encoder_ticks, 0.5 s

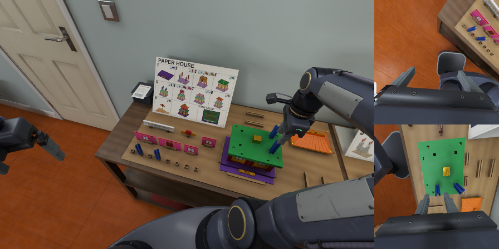R joints 17 -9 -15 110 -21 69 -82, 271 -428 252, 0 0 -100, 83 -55 0, 36. L joints -17 -8 -8 100 -21 91 9, 323 278 362, 0 0 -100, 0 -100 0, 110. Torso joints 478. Base. Camera 44 -22 726, 60 -18 -78, -29 -96 0
2239,1943,1879,3305,1811,2829,1111,36,1857,1958,1961,3185,1811,3086,2155,110,478,0,0,2048

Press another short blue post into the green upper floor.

2146,1970,2038,3362,1805,2836,1378,36,1857,1958,1961,3185,1811,3086,2155,110,478,0,0,2048
